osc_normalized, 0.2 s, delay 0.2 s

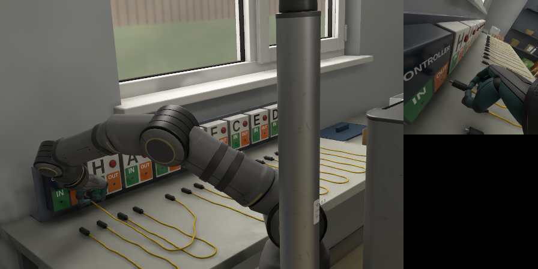R 587 106 47, 41 -6 -91, -14 -99 1, 0, tips 15 29 90, 16 43 91, 5 38 53. Base. Camera -376 628 487, 70 -67 -25, -70 -71 -6

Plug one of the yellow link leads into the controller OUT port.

[0.000, -0.001, 0.004, 0.000, 0.000, 0.000, 1.00, 0.000, 0.000, 0.000, 0.000, 0.000, 0.000, 0.000, 0.000, 0.000, 0.000, 0.000, 0.000]
